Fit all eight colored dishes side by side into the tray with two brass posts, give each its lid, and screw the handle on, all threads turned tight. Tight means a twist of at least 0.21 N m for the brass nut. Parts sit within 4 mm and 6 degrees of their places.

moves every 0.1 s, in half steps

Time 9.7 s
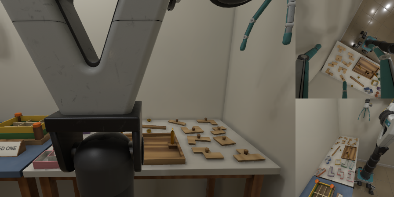C514 R595488366500600500400500500175t500404700i583548700m417548700e599410277

R496498499
R483504504t500506500i495497500m505497500
R463512511t500512500i490494500m510494500
R458512514t500511500i490494500m510494500
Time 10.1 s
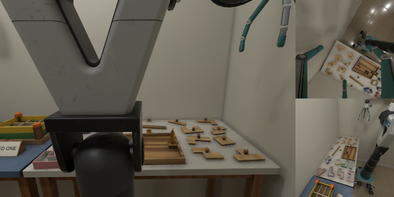C514 R593490366500600500400500500164t500411700i577544700m423544700e600410278

R471506510t500511500i491495500m509495500
Rt500511500i490495500m510495500
Rt500511500i491495500m509495500
Rt500511500i491495500m509495500
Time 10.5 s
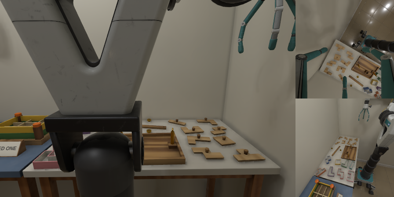C514 R590491368500600500400500500131t500429700i563536700m438536700e600409279

Rt500511500i491494500m509494500
Rt500511500i491494500m509494500
R496498499t500511500i490494500m510494500
R494496499t500511500i490495500m510495500
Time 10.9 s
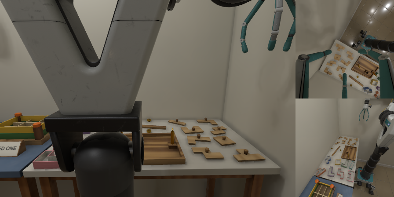C514 R590491368500600500400500500101t500444700i550529700m450529700e600409279

Rt500511500i490495500m510495500
Rt500512500i490494500m510494500
Rt500512500i490494500m510494500
Rt500512500i490494500m510494500
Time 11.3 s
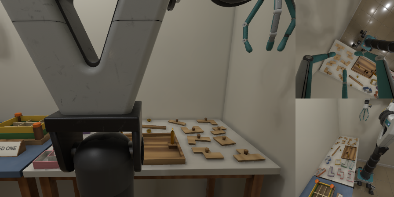C514 R589490368500600500400500500071t500460700i537521700m463521700e600409279

Rt500512500i489494500m511494500
Rt500513500i489494500m511494500
Rt500512500i489494500m511494500 B500504502
Rt500506500i491494500m509494500 B502514506
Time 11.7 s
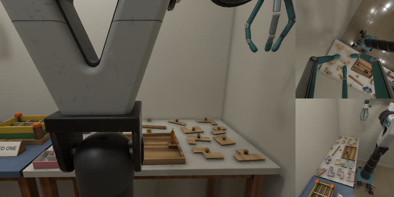C514 R589491368500600500400500500038t500477700i523513700m477513700e600409280

Rt500503500i495497500m505497500 B503528511
Rt500504499i496498499m504498499 B504541515
Rt500501500i499499500m501499500 B505552520
B506559523
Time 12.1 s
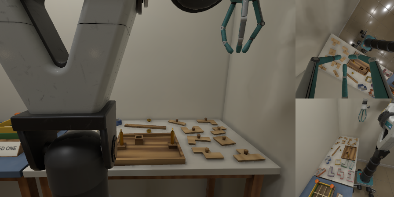C514 R567491375500600500400500495030t500479700i519511700m481511700e584408287

Rt500499500 B506562524
B506561524
B506556523
B505548520
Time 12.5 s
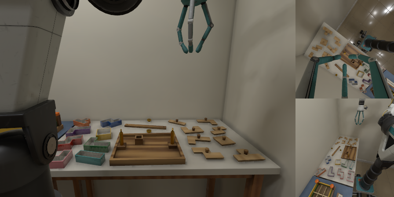C514 R533490384501600500401501487030t500479699i519510700m481510700e559408297

B504539516
B503527511
B502514506
hold
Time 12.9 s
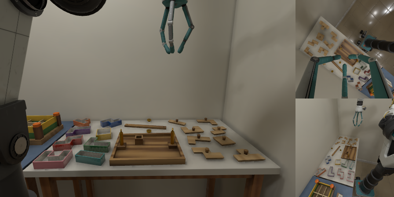C514 R521490386500600500401500485030t500479699i519510700m481510700e547410301

R511502500
hold
hold
hold
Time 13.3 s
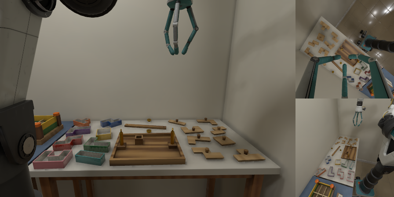C514 R525491387499600500401499485030t500479699i519510700m481510700e548410301

hold
hold
hold
hold
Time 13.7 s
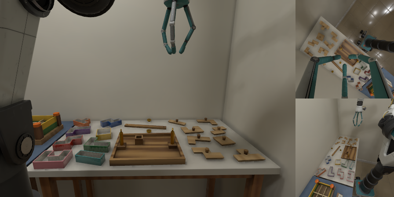C514 R523490386500600500401500485030t500479699i519510700m481510700e547409301

hold
hold
hold
hold
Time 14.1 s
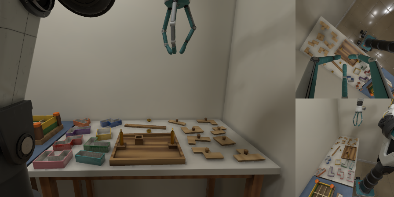C514 R523490387500600500401500485030t500479699i519510700m481510700e547409301

R496502500
R497508503499500502500e513518505
R496514505500502504500e521528508
R496522509500502506500e530540511
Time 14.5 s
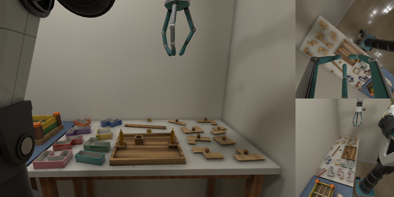C514 R523492387499600500401499485030t500479699i519510700m481510700e549411302

R496530511500502506500e532546517
R492538514499502508500e538556523
R488544519499502508500e541566528
R484550524498502510500e544574536
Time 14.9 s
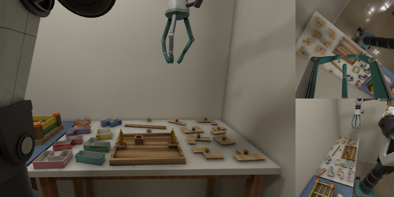C514 R522500390493600499401493487030t500479699i519510700m481510700e555420306

R478556530498500510500e543582544
R469562535498500510500e541588554
R460566538498498510500e537592561
R450568541498498510500e531596570
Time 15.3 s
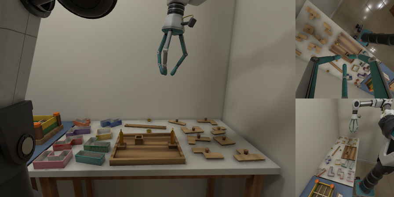C514 R516511397486599498402486486030t500479699i519510700m481510700e562436316

R442570544496496509500e525598580
R430572548496496509500e515594591
R421572549495496507500e505592598
R411570549494498504500
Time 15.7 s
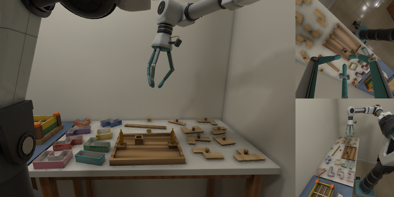C514 R503525405481598494403480485030t500479699i519510700m481510700e566454332

R403568547495498502500
R396566544496498500500e476574613
R389562539496496499500e464566612
R383554537497496497500e455558613
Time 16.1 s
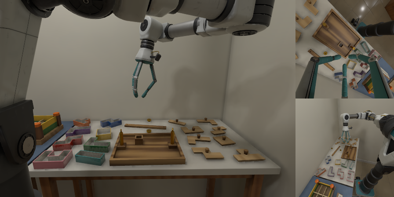C514 R485537413481598490404479484030t500479699i519510700m481510700e561469354

R383550532498496495500e448552609
R382546528500496494500e441542604
R384540522502496490500e434538601
R388534517504494491500e430530593
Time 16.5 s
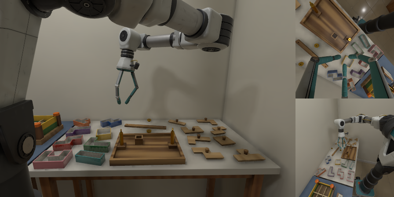C514 R467545418485598489403483482030t500479699i519510700m481510700e550478375

R392530513506494489500e429520586
R400524511506494489500e430512578
R407520508508496490500e428506571
R416516507508496490500e434504561
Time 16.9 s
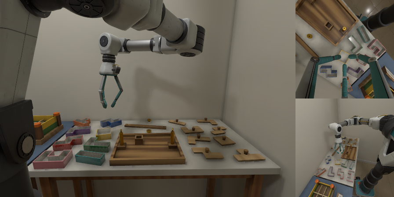C514 R449550421492599492403490478030t500479699i519510700m481510700e535481392

R426512504510496491500e438502551
R435510501509496493500e443502543
R444506500509496493500e452498535
R453506499507496494500e459496529
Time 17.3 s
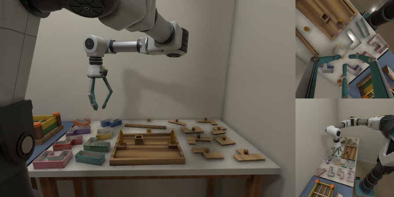C514 R436553423498600498403497474030t500479699i519510700m481510700e524481401

R464502499506498496500e469496520
R475502499503498497500e481500512
R485500499e492498505
hold
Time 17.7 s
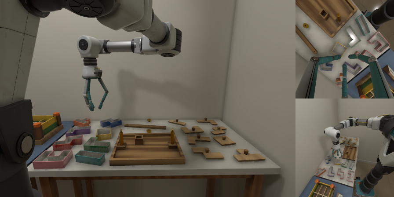C514 R432553423500600499404500473030t500479699i519510700m481510700e518480404

R497498497
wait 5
R497498497
R498498495
hold
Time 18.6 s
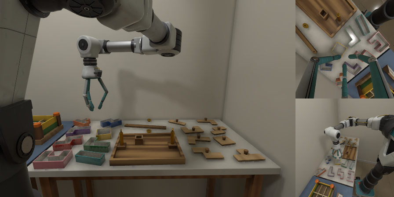C514 R432553423500600499404500473030t500479699i519510700m481510700e518480405

hold
hold
R498514499
R496534500
R495558502501502498500
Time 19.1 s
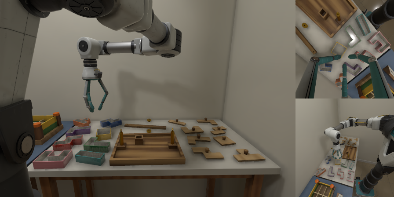C514 R432555423500600499404500473030t500479699i519510700m481510700e518481404

R494570504
R493576506503502499500
R494578504
R494576504502502501500
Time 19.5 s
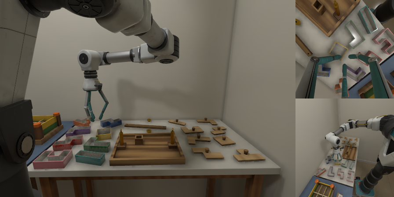C514 R431570424501600500403501474030t500479699i519510700m481510700e516488404

R494570504
R497556503
R498540499
R499522497
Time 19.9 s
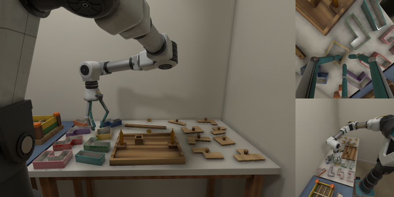C514 R430581425500600500403500475030t500479699i519510700m481510700e515493403

hold
hold
hold
R496512499t500502500i497499500m503499500
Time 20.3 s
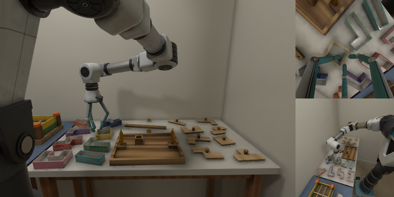C514 R430582425500600500403500475030t500479699i519510700m481510700e515493403

R496524500500502500500t500505500i495498500m505498500
R496530499i495497500m505497500
R496524499t500505500i495497500m505497500
R497514497t500505500i495497500m505497500
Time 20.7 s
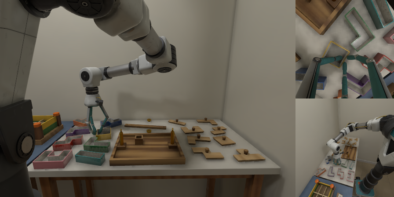C514 R430587425500600500403500476016t500485699i512507700m488507700e514496402

Rt500505500i495497500m505497500
Rt500505500i495497500m505497500
Rt500505500i495497499m505497499
Rt500505500i495497499m505497499
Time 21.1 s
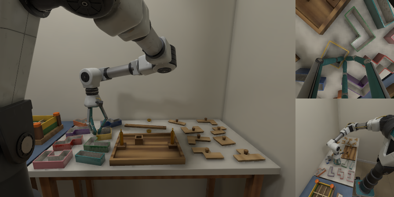C514 R430588425500600500403500476004t500491700i506504700m494504700e513496402

Rt500501499i499499499m502499499
R498498499t500512495i486491493m514491493
Rt500523489i473483485m527483485
Rt500531485i464478478m536478478
Rm534478479
Ri465478478m535478478
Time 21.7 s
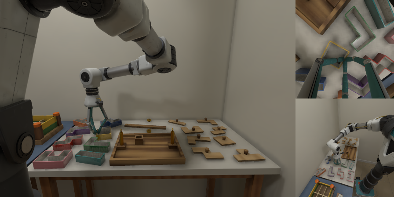C514 R430588425500600500403500476000t500493698i504504698m497504698e513496402

R499494497t500528487
R500480496
R504460495t500529486e512476502
R514440490500504500500
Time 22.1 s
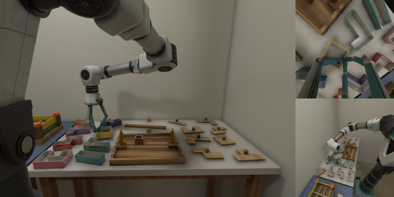C514 R430584425500600500403500476000t500493698i504504698m497504698e514495403

R534428485500506500500
R561436470500512500500
R586450460501516498500
R602468451499520497500
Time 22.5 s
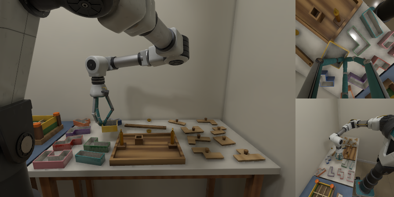C514 R442574420500600501401500484000t500493698i504504698m497504698e525488398

R607478451498522499500
R602488451498522499500
R592500456500518500500
R561512470501512498500
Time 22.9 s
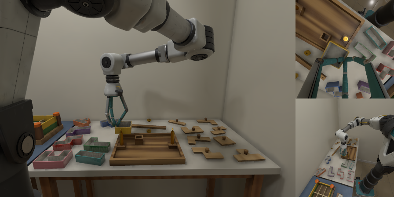C514 R461573412500600500400500496000t500493698i504504698m497504698e541484385

R532520484499506497500
R507516494
hold
R497500497
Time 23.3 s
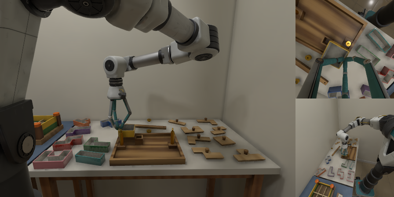C514 R463575411500600500400500498000t500493698i504504698m497504698e544484381

hold
hold
hold
R498500499503502499500
R496502499
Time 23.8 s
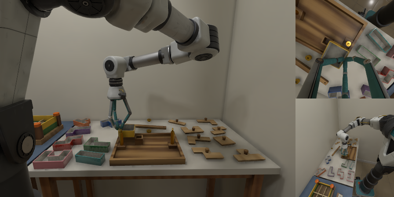C514 R463576411501600500400501498000t500493698i504504698m497504698e544484381

R497506497
R497508497
R499510497e505494498
R499510497
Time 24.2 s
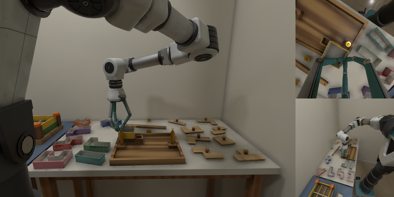C514 R463578411501600501400501499000t500493698i504504698m497504698e543485382

R498510499
R499510497
R501510498
R501510498
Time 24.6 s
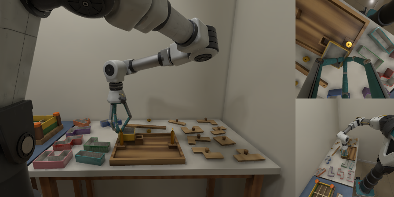C514 R463580411501600501400501499000t500493698i504504698m497504698e543485382

R501510498
R499510497
R499512497
R499512497
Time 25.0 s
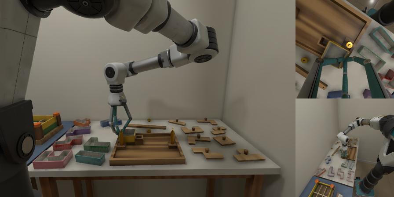C514 R463582411501600501400501499000t500493698i504504698m497504698e543486382

R496510499
R496510499
R496510499
R497510497
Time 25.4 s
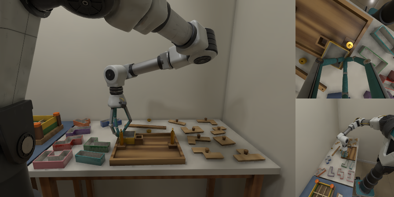C514 R463585411501600501400501499000t500493698i504504698m497504698e542487382

R497510497
hold
hold
R499496497
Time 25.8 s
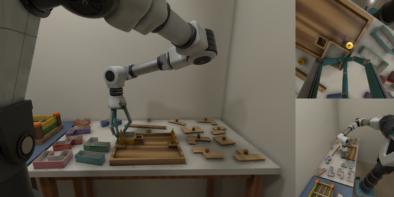C514 R463586411501600501400501499000t500493698i504504698m497504698e542488382

hold
hold
R496498499
hold
hold
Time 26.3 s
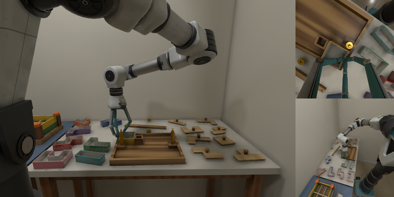C514 R463586411501600501400501499000t500493698i504504698m497504698e542488382

Rt500516494i480487490m520487490
Rt500502499i498499499m502499499
Rt500499500i501500500m499500500
Rt500499500i501500500m499500500
Rt500499500i501500500m499500500
Rt500498500i502501500m498501500
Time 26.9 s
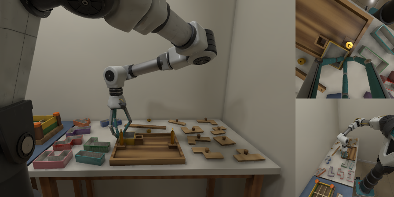C514 R463586411501600501400501499004t500490698i506505699m494505699e542488382

Rt500491500i508504500m492504500
Rt500488500i512506500m488506500
Rt500492501
Ri505502501m495502501
